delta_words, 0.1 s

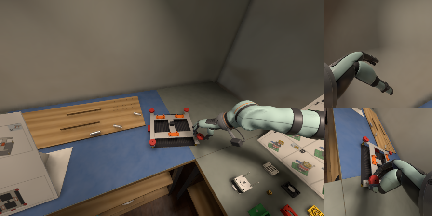R 188 400 276, 0 100 0, -83 0 56, 25, tips 14 20 105, 20 57 105, 5 57 105. L -514 38 267, -27 71 65, 27 70 -66, 79, tips 12 7 104, 18 -85 106, 3 -85 105. Base. Head -12 30. Camera 483, 3 66 75, 100 -4 0

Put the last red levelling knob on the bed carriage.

R right 0 close 15t499509498i500497499m500497499 L right 0 open 1t500500500i500500500m500501500 B500500500
